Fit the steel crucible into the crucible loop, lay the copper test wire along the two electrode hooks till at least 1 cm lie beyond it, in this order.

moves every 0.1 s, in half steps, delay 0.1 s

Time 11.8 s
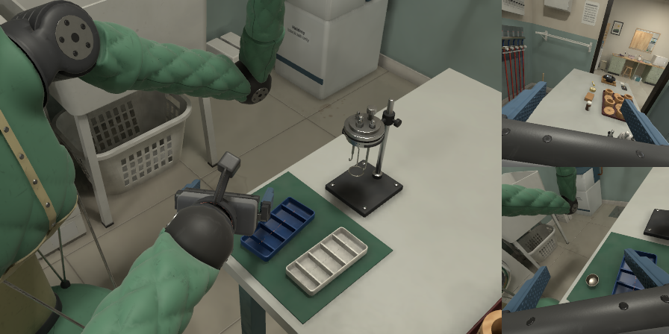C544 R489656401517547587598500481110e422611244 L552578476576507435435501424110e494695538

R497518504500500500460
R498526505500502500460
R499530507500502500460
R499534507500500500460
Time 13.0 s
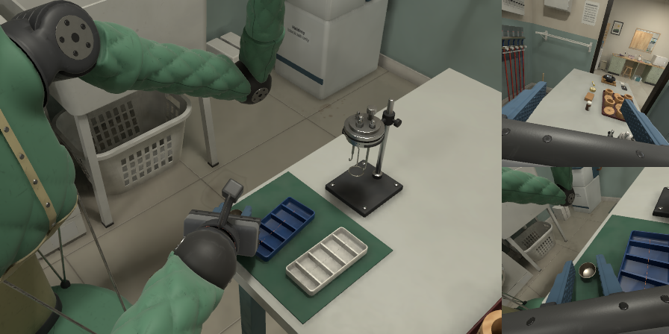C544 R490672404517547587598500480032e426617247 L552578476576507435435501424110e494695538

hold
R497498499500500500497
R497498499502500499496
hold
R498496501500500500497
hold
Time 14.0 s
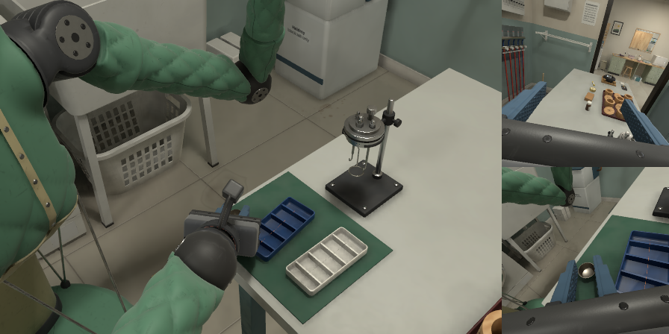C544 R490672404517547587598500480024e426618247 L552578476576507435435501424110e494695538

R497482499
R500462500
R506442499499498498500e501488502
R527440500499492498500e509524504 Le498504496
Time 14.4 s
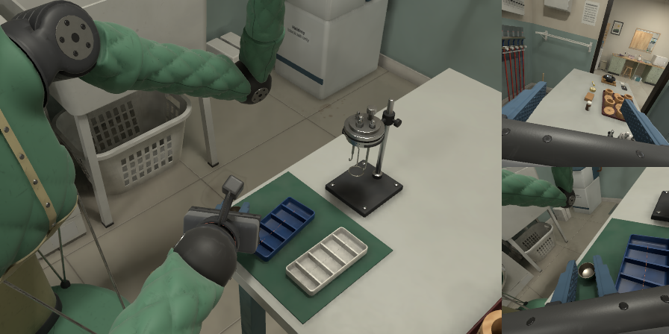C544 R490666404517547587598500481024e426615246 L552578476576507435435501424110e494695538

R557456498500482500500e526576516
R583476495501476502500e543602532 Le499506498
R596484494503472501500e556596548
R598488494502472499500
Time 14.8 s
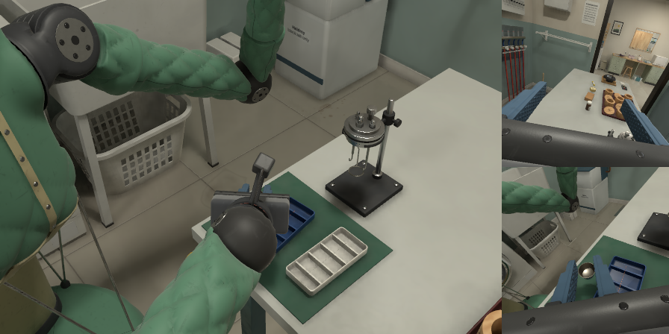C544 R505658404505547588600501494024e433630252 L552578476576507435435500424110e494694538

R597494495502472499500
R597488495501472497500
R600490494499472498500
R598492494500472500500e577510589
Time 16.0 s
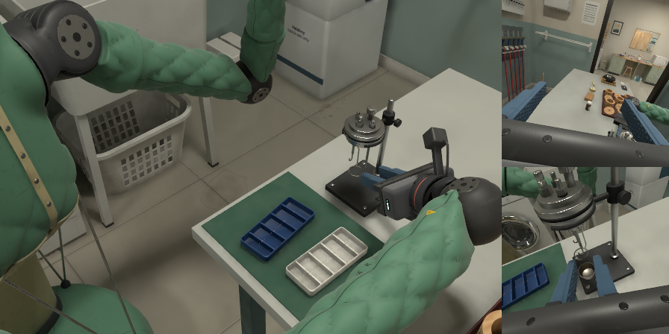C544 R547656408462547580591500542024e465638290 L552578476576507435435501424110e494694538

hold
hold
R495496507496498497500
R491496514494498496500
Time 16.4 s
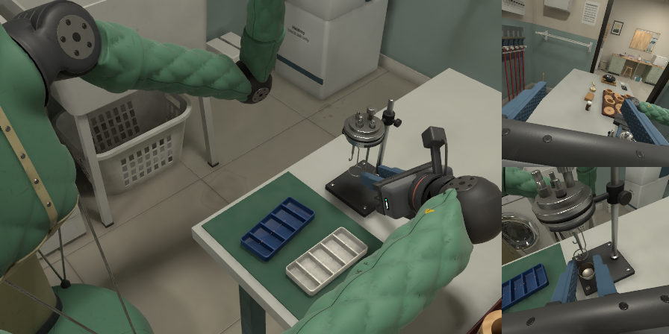C544 R547656408463547580591500542024e465638290 L552578476576507435435501424110e494694538

R489496513494498496500
R490498507496500497500
R493494504
R493492504503500501500
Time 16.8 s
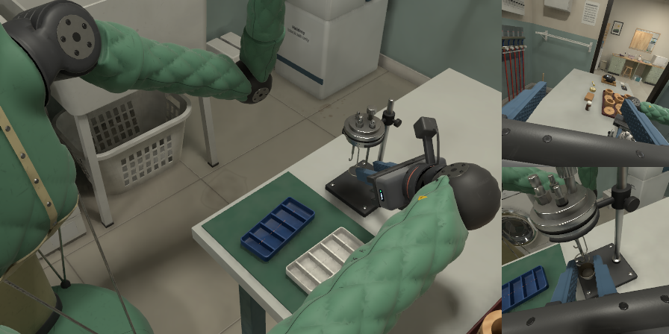C544 R545656411463551578590500543024e465636291 L552578476576507435435501424110e494694538

R493490504511500503500
R492490506517500507500
R492490506522500511500
R492490506524500512500
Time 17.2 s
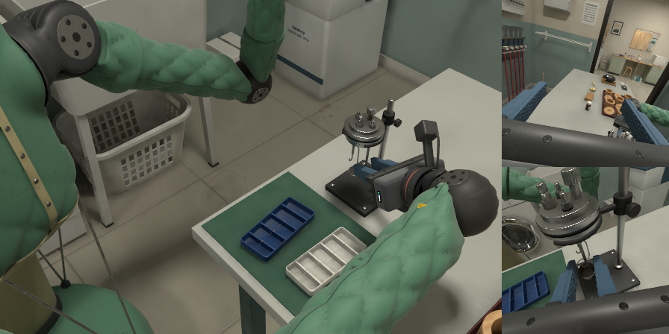C544 R544655412461542582590499543024e465640291 L552578476576507435435501424110e494694538

R491492505527500513500
R491494505530500514500e496564518
R492496506530500514500
R492496506526500511500
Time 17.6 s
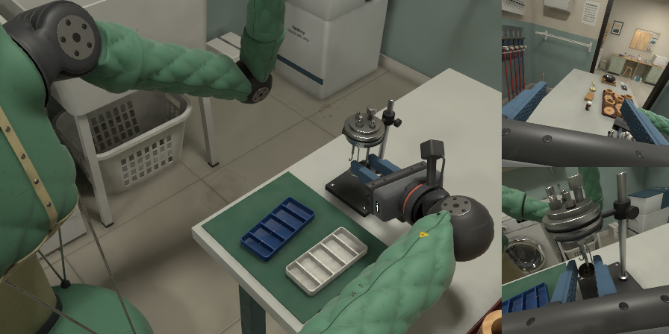C544 R543654414458518589590500543024e463655292 L552578476576507435435501424110e495694538

R491498505517500507500
R491500505
R493500504500500500500
R493500504495500498500
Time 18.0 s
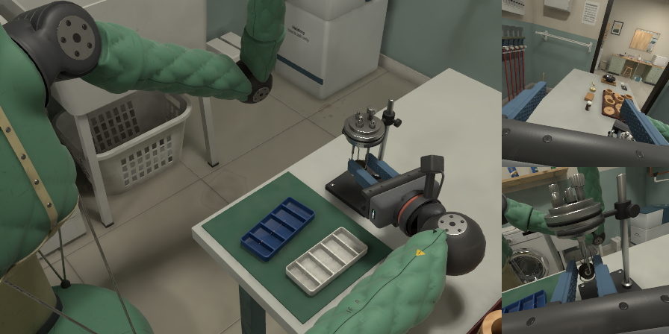C544 R542654415457510590590500543024e462660293 L552578476576507435435501424110e495694538

R495502503488500495500
R496500502485500492500
R496498500482500491500
R496500500485500492500
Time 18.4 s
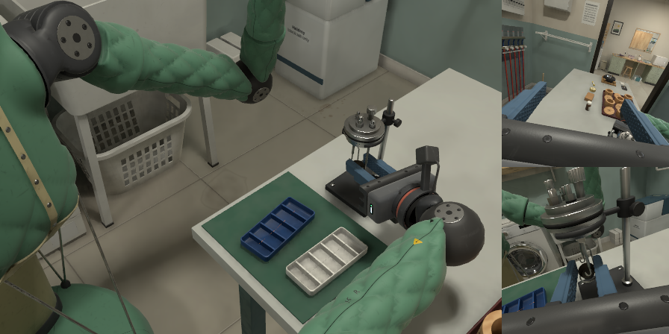C544 R541655415458522588590500543024e463654292 L552578476576507435435501424110e495694538

R497498499491500496500
hold
R497496499499500498500
hold
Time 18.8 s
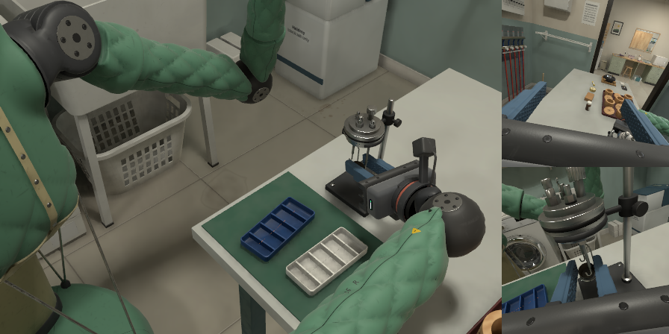C544 R541656415458526587590500543024e463652292 L552578476576507435435501424110e495694538

R497496499497500499500
R496498502488500495500
R495500503478500489500
R495502503475500486500
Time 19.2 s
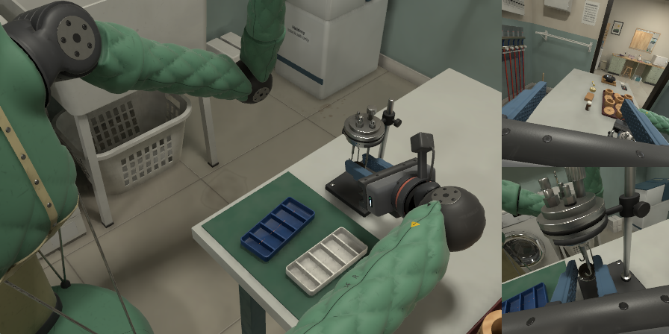C544 R541656416459532585590500543024e464649291 L552578476576507435435501424110e495694538

R496504502477500490500
R496504502486500494500
R496504502494500496500
hold
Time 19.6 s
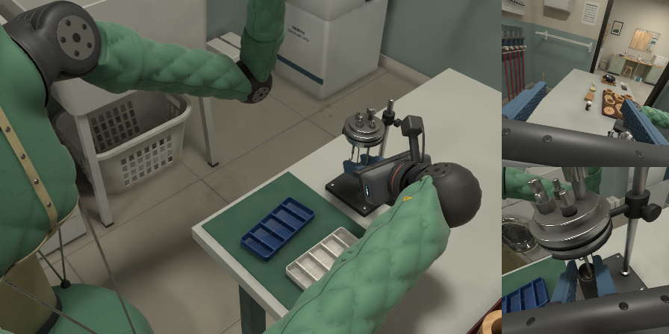C544 R541657416462546580590500543024e465640291 L552578476576507435435501424110e495694538

R497498499
hold
hold
R497496499500500500507
hold
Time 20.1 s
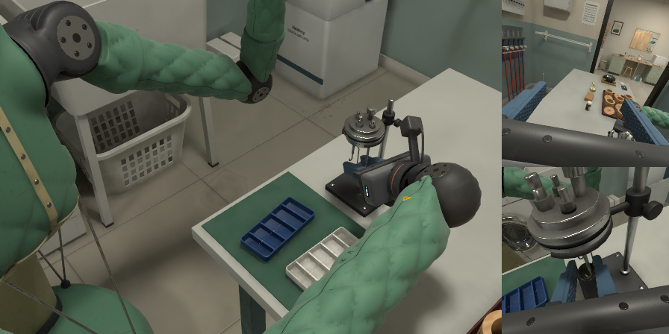C544 R541658416462547580590500543025e465640291 L552578476576507435435501424110e495694538

hold
hold
hold
R502494490
R507490478
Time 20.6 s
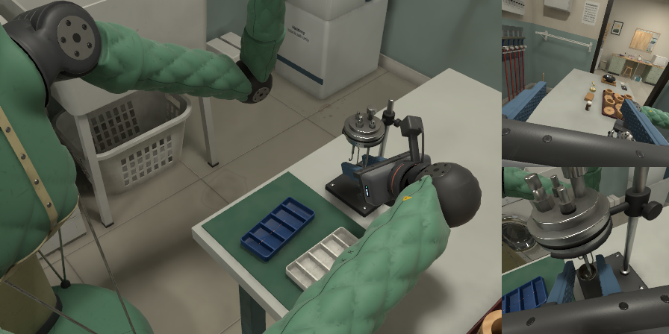C544 R541657416462547580590500543031e465640291 L552578476576507435435501424110e495694538

R517488460499502498500e497486495
R524486445496508497500e495480487
R517490446490516494500
R508498458482524491500
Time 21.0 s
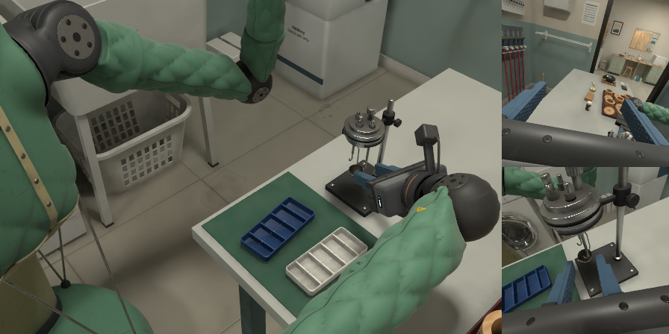C544 R546656406467550580593499538031e462635285 L552578476576507435435501424110e494694538

R500498469478530489500
R494500476478532489500
R494502476478532489500
R493502477479530490500
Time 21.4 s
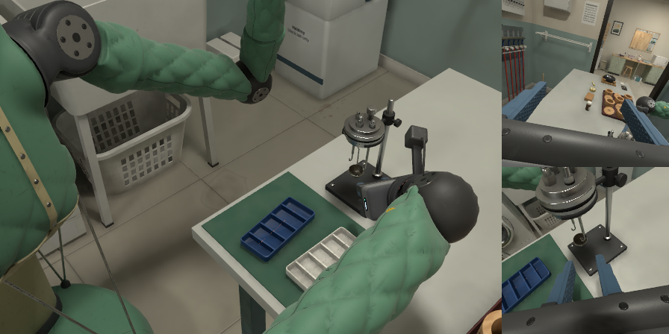C544 R545656400490564576599496516031e456623275 L552578476576507435435501424110e494694538

R487504480479530490500
R479504481478530491500
R467502488477530494500
R457502491475530495500e481394498
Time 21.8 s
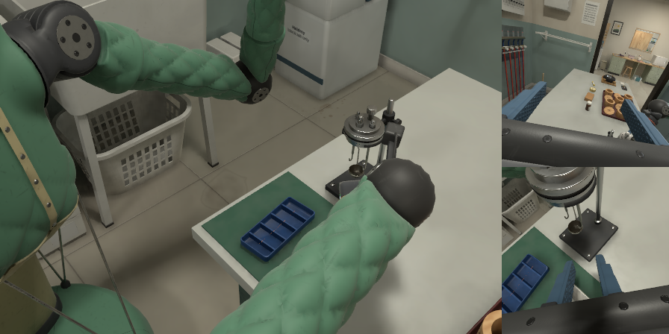C544 R542658396510576564599491495031e450607269 L552578476576507435435501424110e494694538

R452502493475530495500
R452502493475530495500
R451502492476530497500
R451502492474530498500
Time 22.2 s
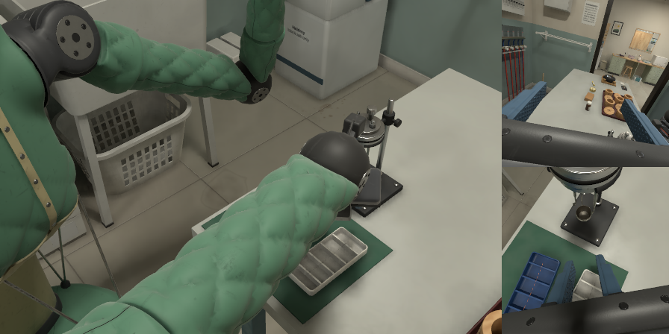C544 R532659395525585546596485475031e444580271 L552578476576507435435501424110e494695538

R449502493474530498500
R446500492473530500500
R446502492474530502500
R445502490473530505500
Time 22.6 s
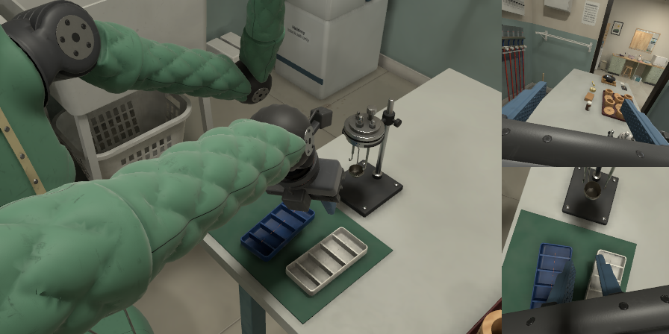C544 R522660393533591525589479460031e442562280 L552578476576507435435501424110e494695538

R444502491473528505500e504430572
R444500491473528505500e504434579
R444500493474528507500e506444578
R444504493474528507500
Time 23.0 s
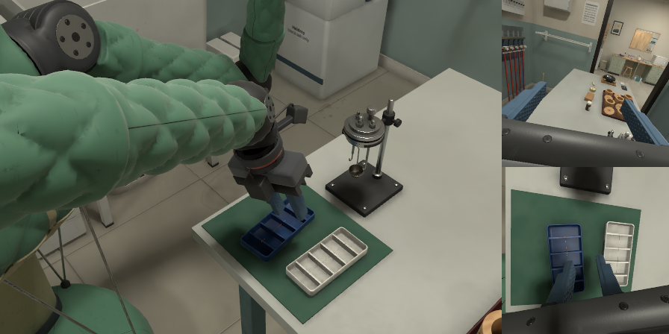C544 R509661391532595497578472445031e440542299 L552578476576507435435501424110e494694538

R458514492478526505500
R471522492480522506500
R486524494485516506500
R494516496490510503500
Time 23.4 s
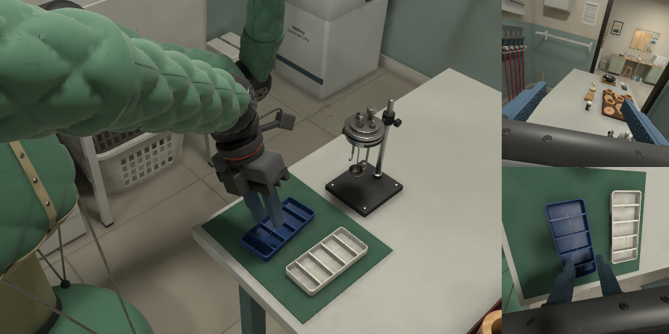C544 R504665390527594480571467437031e442537309 L552578476576507435435501424110e494694538

R496508500
R497500499
hold
hold
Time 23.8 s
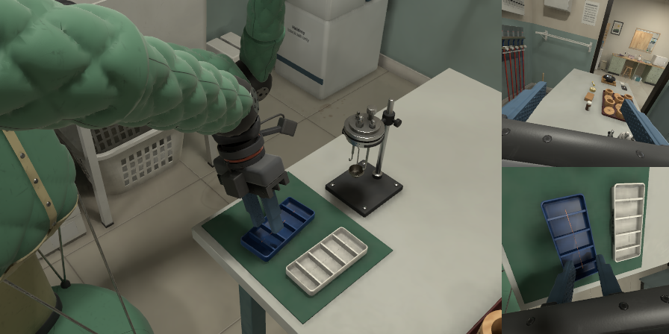C544 R503667390526594477569465436031e444537313 L552578476576507435435501424110e494694538

R497506499500500500482
R498514496500502500500
R498520496
R499522498
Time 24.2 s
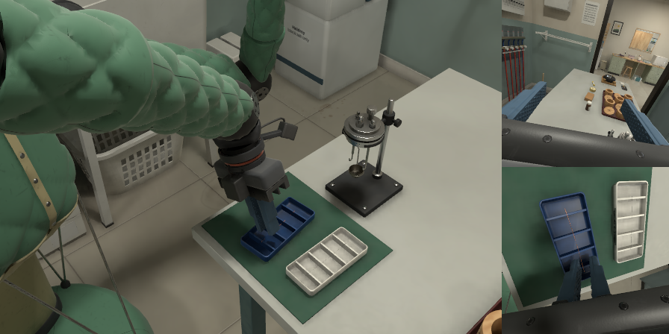C544 R503670390525594477568466436013e446539314 L552578476576507435435501424110e494694538

R499518498
R499512498
R497504499
hold
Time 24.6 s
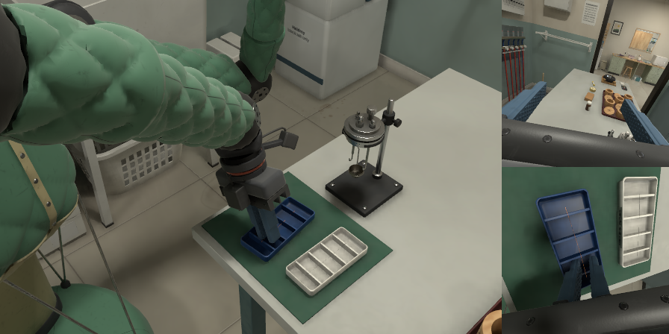C544 R504673389525594477568466436013e448540314 L552578476576507435435501424110e494694538

hold
R497498499500500500487
hold
hold
hold
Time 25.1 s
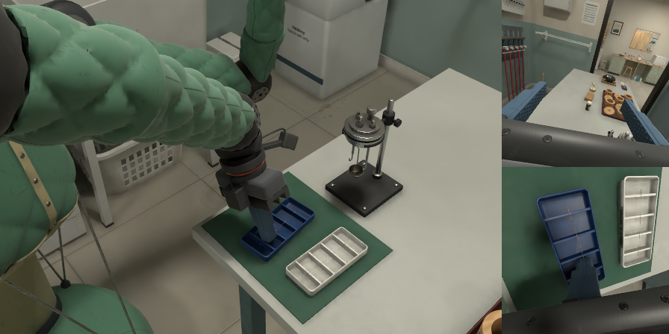C544 R504673389525594477569466436000e448541314 L552578476576507435435501424110e494694538

R497490499e504502507
R497482499
R498466501
R500446500500498500500
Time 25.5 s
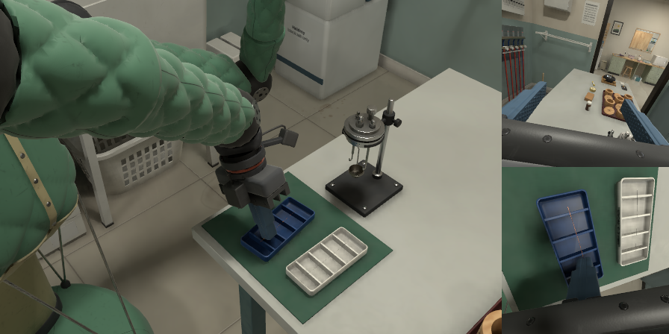C544 R504670390525594477568466436000e446538314 L552578476576507435435501424110e494694538

R506444499500490496500
R516458501500478491500
R524476503500468487500e493498490
R527486504500466487500
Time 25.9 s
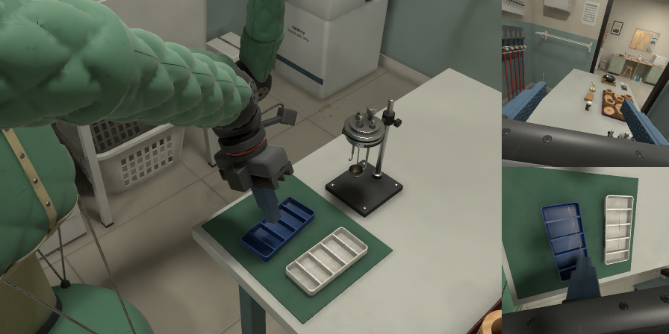C544 R507661390534592481575461446000e441535311 L552578476576507435435501424110e494694538

R527490504500466487500
R524492503500466487500
R524490503499464485500
R524490503501466484500e501512479
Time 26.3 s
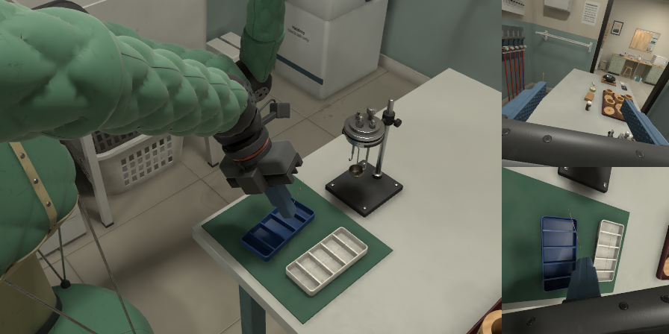C544 R513660391546588491582453467000e440536306 L552578476576507435435501424110e494694538

R524490503501466484500
R525490505499466485500
R525490505500466487500
R525490505500466487500e503522471
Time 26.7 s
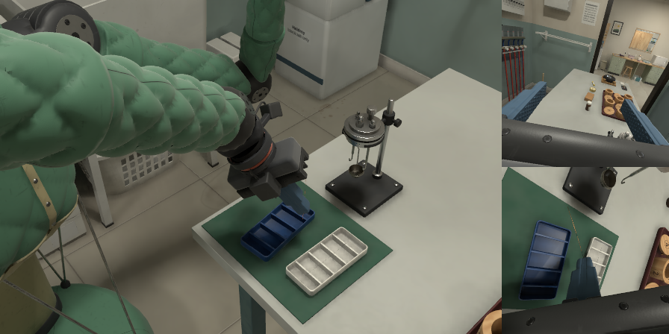C544 R519658392556583503582445488000e438538300 L552578476576507435435501424110e494694538

R522490504502464486500e501522472
R521490505502466486500
R521488505499466485500
R522488504499466485500
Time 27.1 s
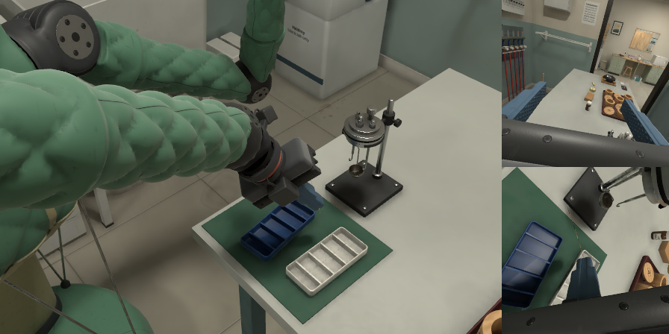C544 R525657393562577519577436509000e437542294 L552578476576507435435501424110e494694538

R522490504500466487500e505526475
R523490506502466486500e505524479
R522488509502466486500
R523488510499466485500
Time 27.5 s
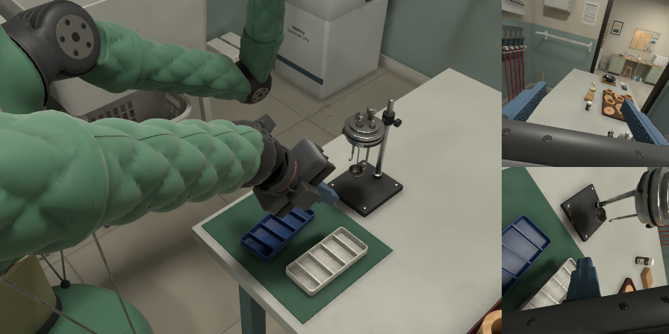C544 R529655394563571533567430525000e437545289 L552578476576507435435501424110e494694538

R527488518500468487500
R532490526501472488500
R531490529500478491500
R523492522499486494500e521498532
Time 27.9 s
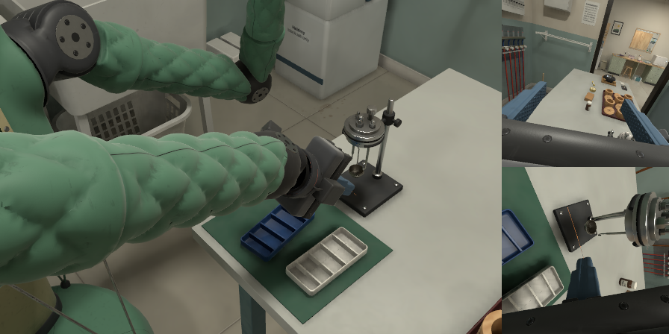C544 R536653399560566546553425538000e438548288 L552578476576507435435501424110e494694538

R513492511500492496500e515498524
R502494504
R497494499502500499500
R497496499
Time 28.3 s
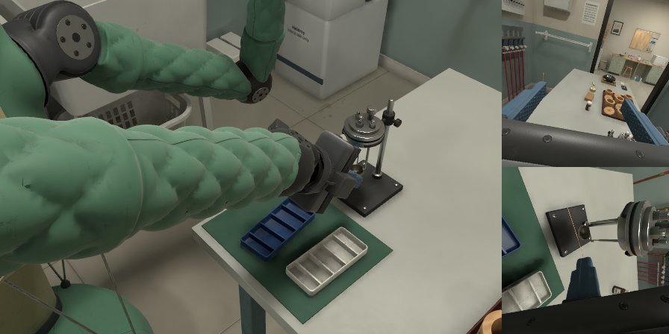C544 R539652401559564549549423541000e440548291 L552578476576507435435501424110e494694538

hold
R502500504501502502500
R507500510503504501500
R518502518504506503500
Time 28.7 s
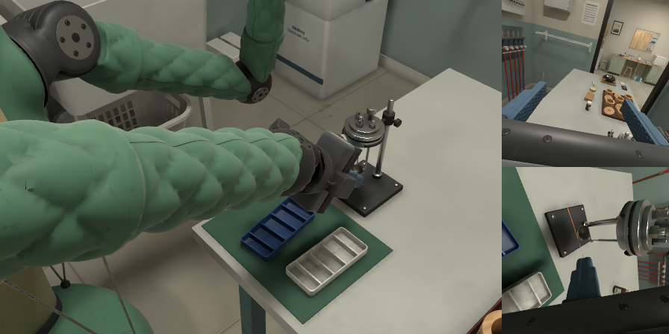C544 R540653402559564549550423540000e440548291 L552578476576507435435501424110e494694538

R530504523505508504500
R532504526505508504500
R525504523
R516502514502502499500
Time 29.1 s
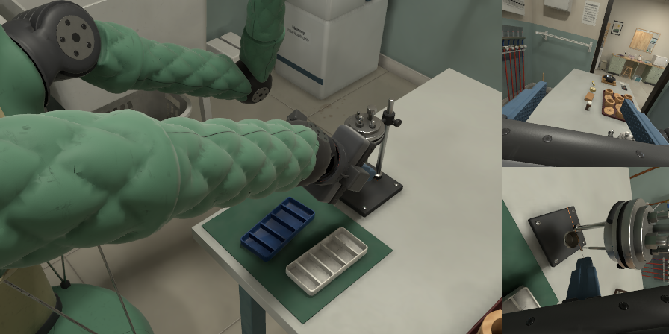C544 R547654407560565548555424535000e447551297 L552578476576507435435500424110e494694538

R505506506e519512515
R498510501502498499500e515510512
R497508499e514512509
R497506499500498500500e513512507
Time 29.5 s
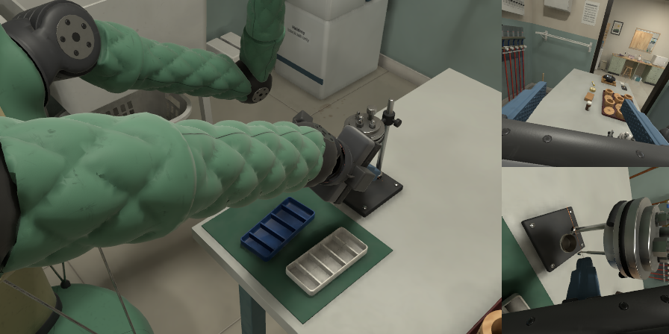C544 R548657408560564549554423535000e448553297 L552578476576507435435501424110e494694538

R497502499
hold
hold
hold
R497496499496500497500
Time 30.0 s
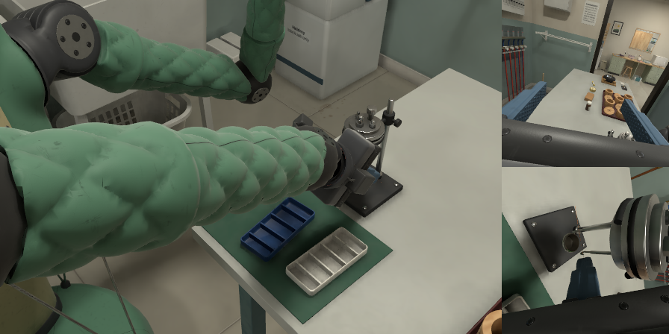C544 R548657408559564549554423535000e449554297 L552578476576507435435501424110e494694538

R497496499495500496500
R496494500492500493500
R497494499491500491500
R497492499492500493500
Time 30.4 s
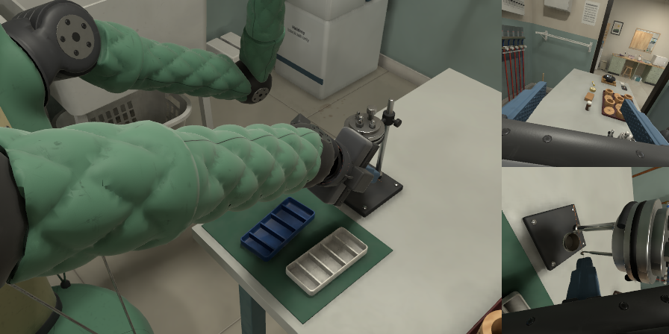C544 R548657408562564546551423539000e449554297 L552578476576507435435501424110e494694538

R497496499494500496500
R496496500496500497500
hold
hold
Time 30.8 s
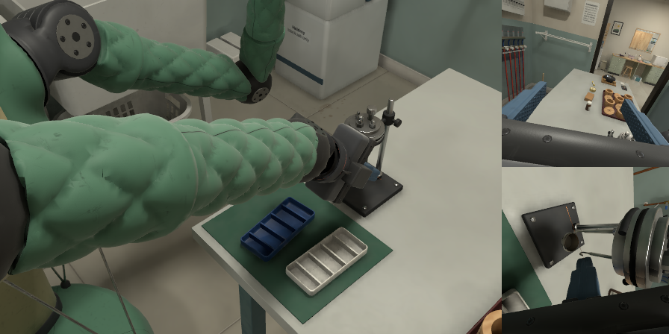C544 R547656408563564544549423542000e449554297 L552578476576507435435501424110e494694538

hold
R497498499500500500516
hold
hold
R497496499
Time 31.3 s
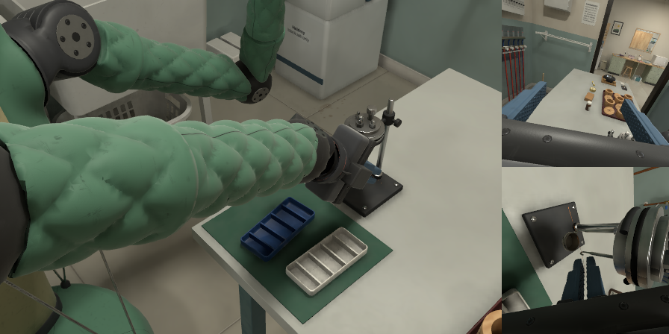C544 R548657408563564544549423542016e449554298 L552578476576507435435501424110e494694538

hold
R495492494
R491486487
R488480472
